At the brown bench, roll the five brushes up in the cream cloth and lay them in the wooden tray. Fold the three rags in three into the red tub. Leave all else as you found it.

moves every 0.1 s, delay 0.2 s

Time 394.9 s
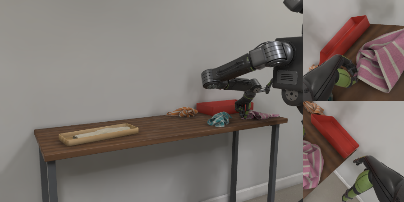C509 R710562707500600500434500575096t515488623i524606624m506606625r490540566l479539560e798520665 L646593667499600499520499402004t515463624i523442625m507445625r490460565l479461559e581532614

Lt500496500i500504500m500505500
L499502498t500498500i500505500m499506500
Lt500498499i500506500m499501499
Li500507499m499501499
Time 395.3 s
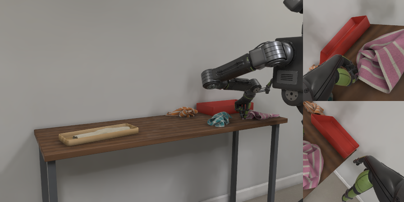C509 R710562707500600500434500575096t515488623i524606624m506606625r490540566l479539560e798520665 L646593667499600500520500402001t515462625i524445626m507448626r490460565l479461559e581532613

Lt500495499m500502499
Lt501484495i498507497m499508497r500499499l500500499
Lt503473489i496511495m499514493r500500497l500500497
Lt504464483i495515492m498518490
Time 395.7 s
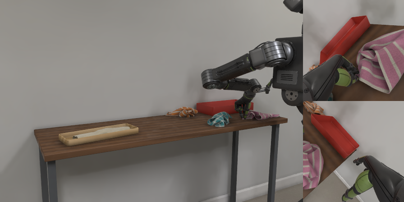C509 R710562707500600500434500575096t515488623i524606624m506606625r490540566l479539560e798520665 L646593667499600500520500402000t515463625i525449626m506449626r490460565l479461559e581532613

Li495516492r500500497
Lr500500497l501499498
L500502498i493515493l501499498
Li496517492r500500497l501499498
